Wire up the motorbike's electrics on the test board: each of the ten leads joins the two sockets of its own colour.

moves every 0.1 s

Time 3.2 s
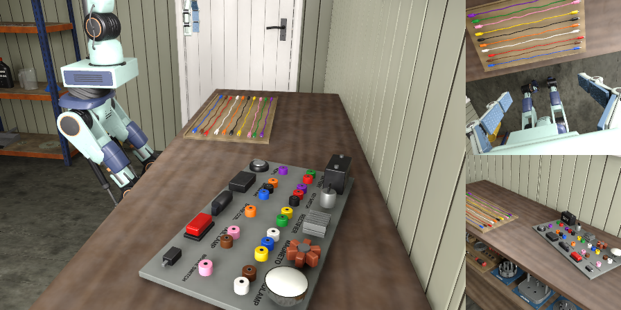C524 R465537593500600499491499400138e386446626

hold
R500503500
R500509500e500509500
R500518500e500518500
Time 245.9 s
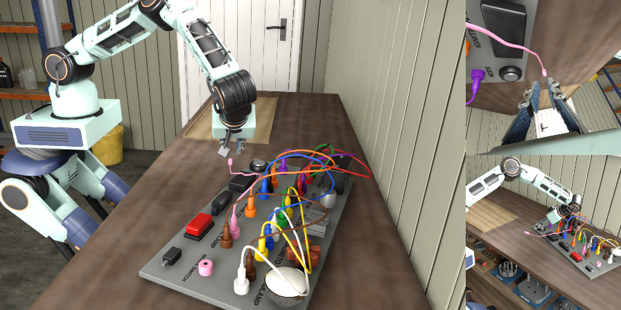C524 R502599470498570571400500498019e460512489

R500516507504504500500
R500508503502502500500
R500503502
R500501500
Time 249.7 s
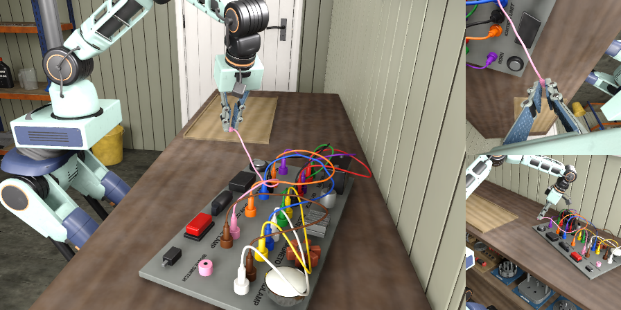C524 R501577463489592537405501469010e454496504

R498488458485484494500
R497494455485484493500e496495501
R496497455486485493500e496495501
R495498455486485492500e493492500
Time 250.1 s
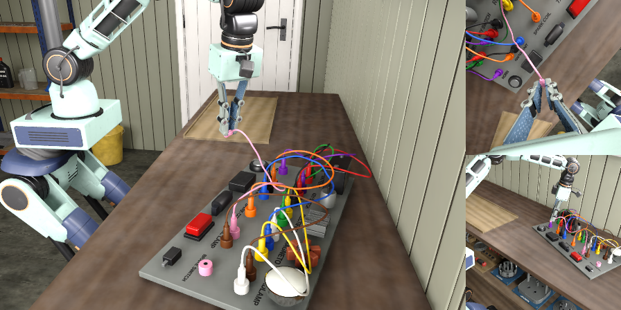C524 R500573444492599514415500447010e452494503

R494498454487485491500e490489499
R494498454487485490500
R494499454488485489500
R493499454488485488500
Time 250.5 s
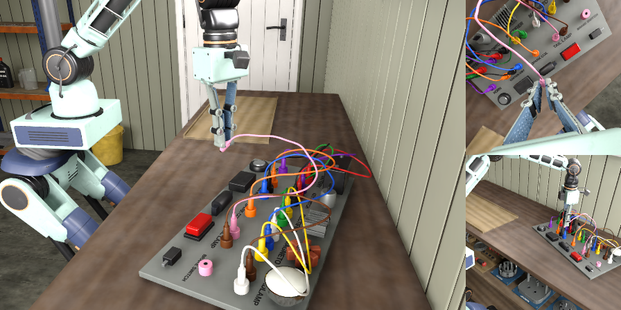C524 R497573424505600495429500429010e447489500

R492499453489485488500
R492500453490485487500
R491500452491485487500
R490499452491485486500e481496470
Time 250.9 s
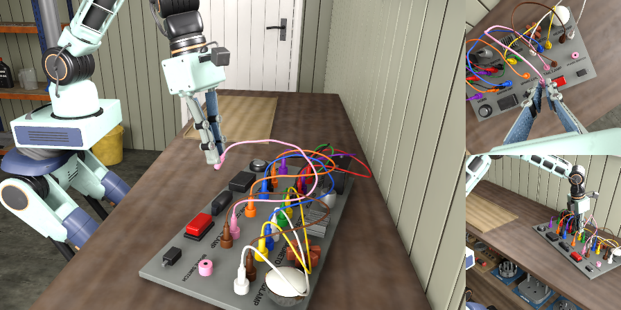C524 R494572403526595485448500415010e439485491

R491500452492485485500e481501465
R491502451493484485500
R491505452494484485500
R492518459495485484500
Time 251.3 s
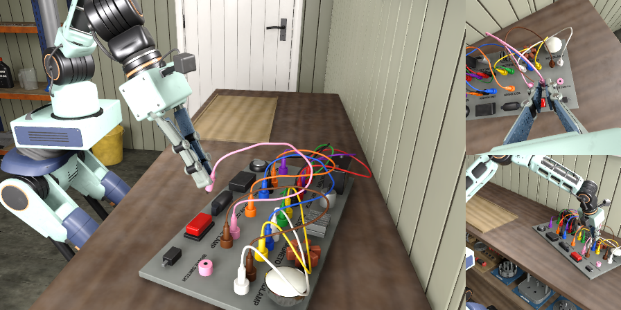C524 R489573382549586484470500405010e431488474

R493531469496486484500
R495538481497488486500
R496538490498491489500
R499530496499494494500
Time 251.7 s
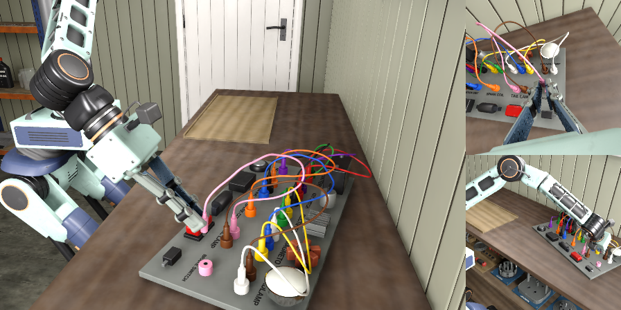C524 R487586373565575491486500401010e423498456

R499522499500497497500
R500514500
R500510500e504505498
hold
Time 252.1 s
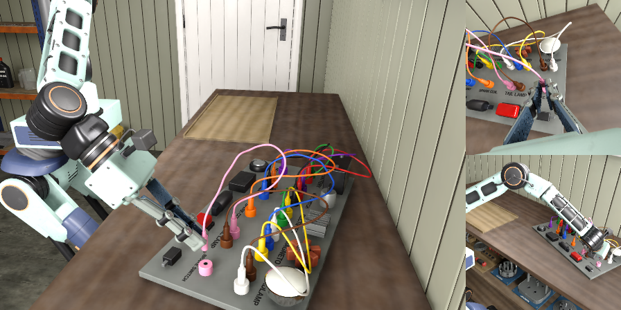C524 R487595372569572493490500401010e423502452

R500502501
hold
hold
hold
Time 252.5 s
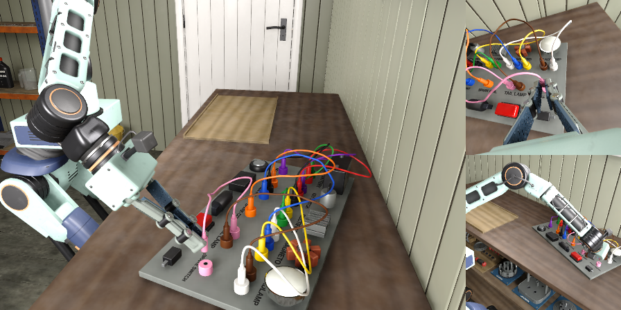C524 R486596372569572493490500401010e424502452

hold
hold
hold
hold
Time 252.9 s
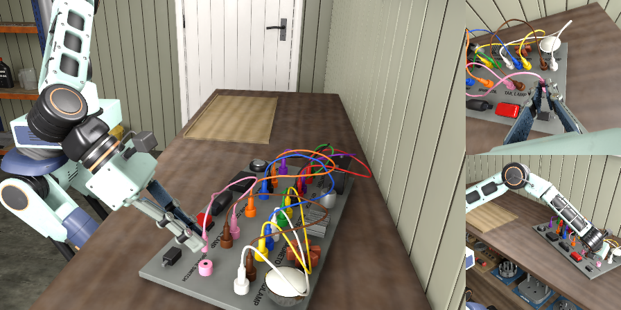C524 R487596372569572493490500401010e424502452

hold
hold
hold
hold
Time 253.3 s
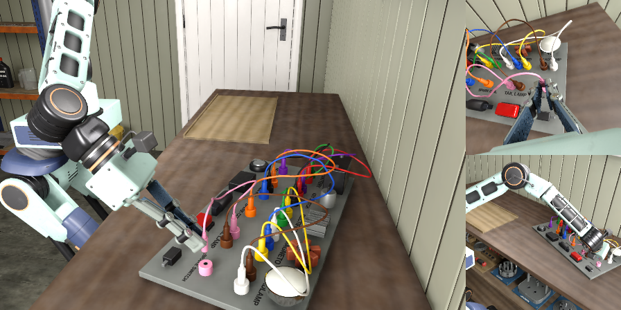C524 R487596372569572493490500401010e424502452

R500503499
R500507499
R500509499
R500510499
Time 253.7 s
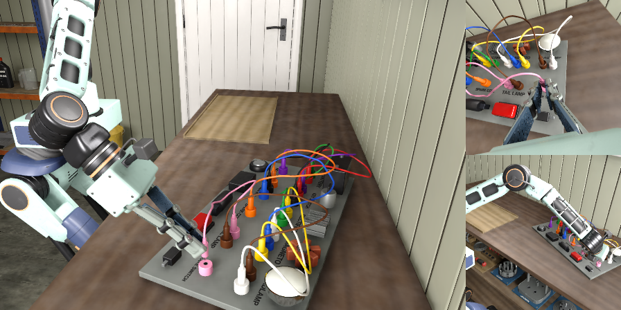C524 R487599372569572493490500401010e424504451

R500511500
R499512501500500501500
R498513502501500502500
R497516502502500503500
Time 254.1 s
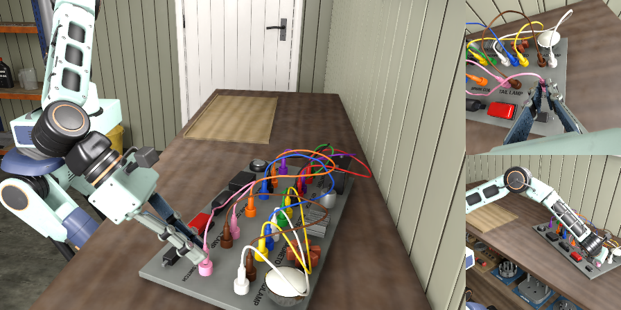C524 R487601372569572493490500401010e424505450

R497518503502500504500
R497518503
hold
hold
R498512502502499503500
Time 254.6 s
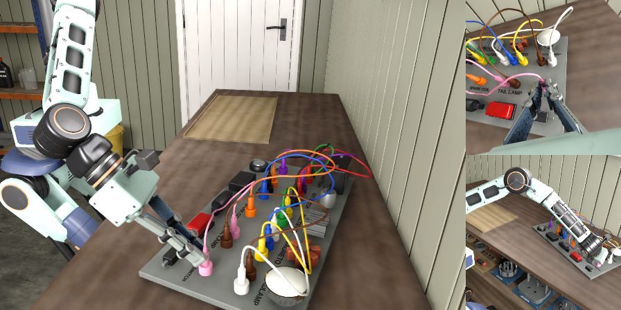C524 R487603372569572492490499401010e424506450

R498507502501499502500
R499502501501500500500
R499497500
R500496500500500500500
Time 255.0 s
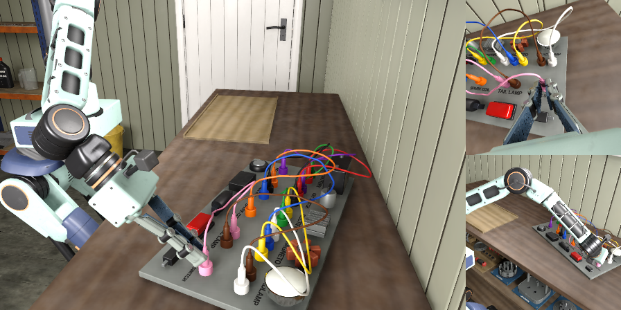C524 R487603372569572493490500401010e424506450

hold
hold
R499496500500500499510
R499496500500500499509
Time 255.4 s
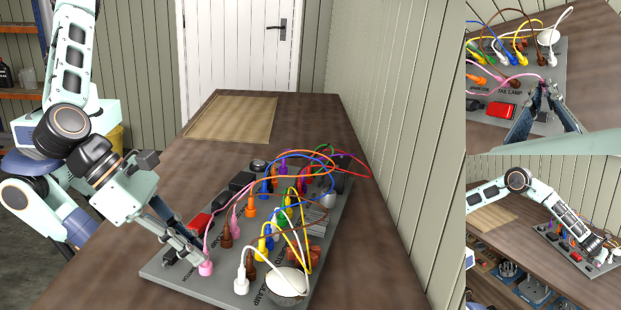C524 R487602372569572493490500401012e424505450

hold
hold
hold
R498497500
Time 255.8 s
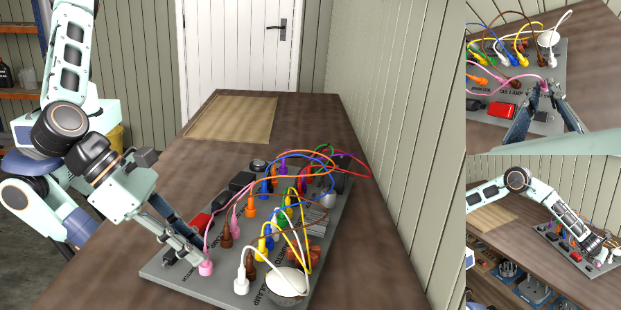C524 R487601372569572493490500401019e423505450

R495490501
R489480501
R483472502500500502500
R476464502501499505500
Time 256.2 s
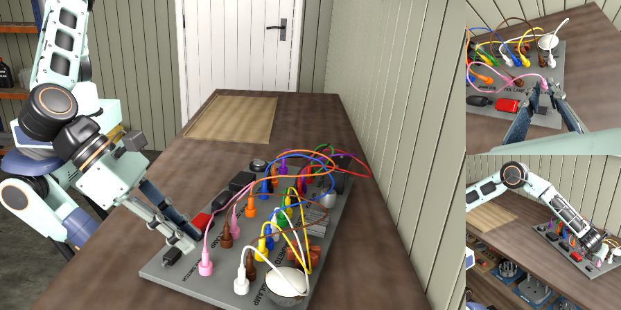C524 R482593372568573492489500401019e421499453

R471459503501499508500e496478517
R467456504501500510500e497478519
R466456504502500511500
R469462503502500511500
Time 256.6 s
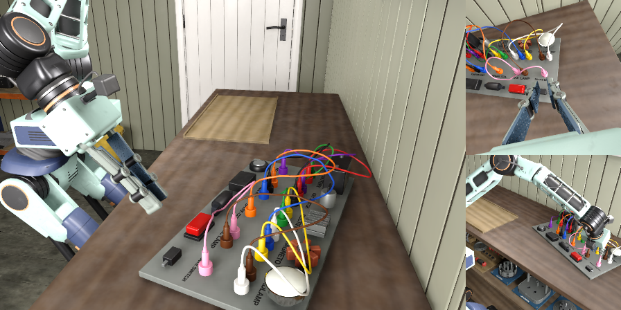C524 R468575374558581494490500401019e419490461

R475471502501499509500
R485480502501499506500
R490488501501500504500
R496495500
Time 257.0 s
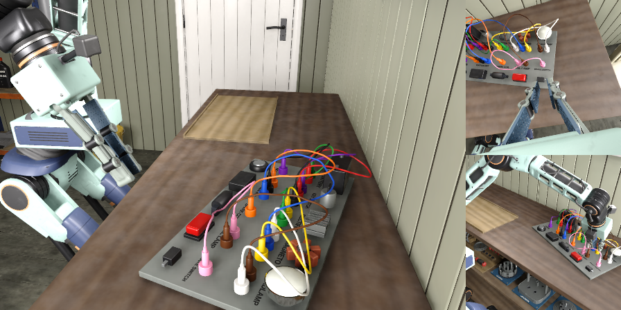C524 R461566374550586495490500401019e417487464

hold
hold
hold
R500500500
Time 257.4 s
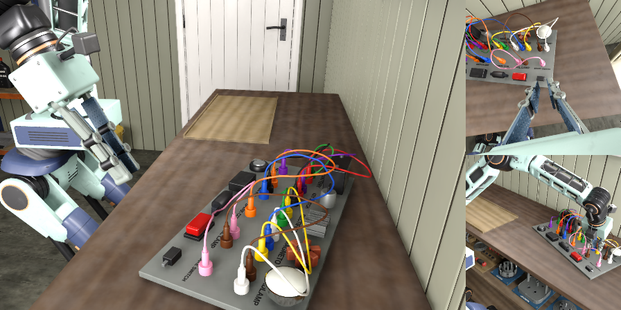C524 R460565374549587495490500401019e417487464

hold
hold
hold
hold
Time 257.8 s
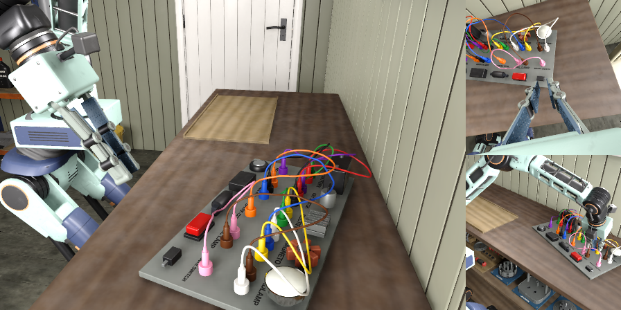C524 R460565374549587495490500401019e417487464

hold
hold
hold
hold
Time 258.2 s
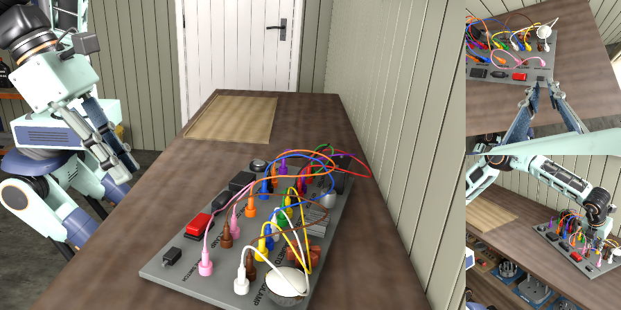C524 R460565374549587495490500401019e417487464

done
